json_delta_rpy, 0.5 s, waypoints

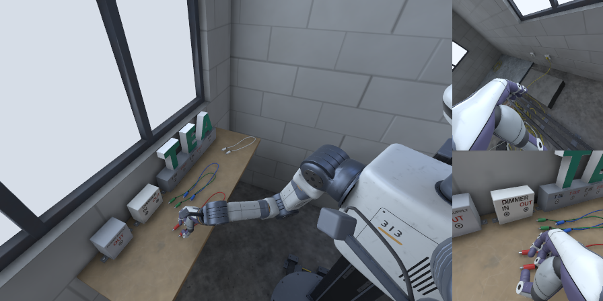R 403 -506 862, 53 -6 -84, -23 -97 -8, 13, tips 17 27 106, 18 67 107, 6 43 74, -10 40 66, -22 39 60. L 451 -13 1243, 0 0 -100, -100 0 0, 96, tips 15 12 123, 21 -106 124, 4 -106 125, -13 -107 122, -28 -104 102. Base. Camera 517 -78 1593, -47 -61 -64, -79 61 0

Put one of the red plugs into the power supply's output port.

{"right": {"position": {"x": -27.4, "y": -6.8, "z": -22.5}, "rotation": {"roll": -2.3, "pitch": 4.8, "yaw": -1.3}, "grip": 0.14, "thumb": {"thumb_x": 0.0, "thumb_y": -0.1, "thumb_z": 0.0}, "index": {"index_x": 0.0, "index_y": 0.0, "index_z": -0.1}, "middle": {"middle_x": -0.3, "middle_y": 0.1, "middle_z": 0.4}, "ring": {"ring_x": 0.0, "ring_y": 0.1, "ring_z": -0.1}, "little": {"little_x": 0.4, "little_y": -0.1, "little_z": -0.6}}, "left": {"position": {"x": -0.1, "y": 0.0, "z": 0.0}}}
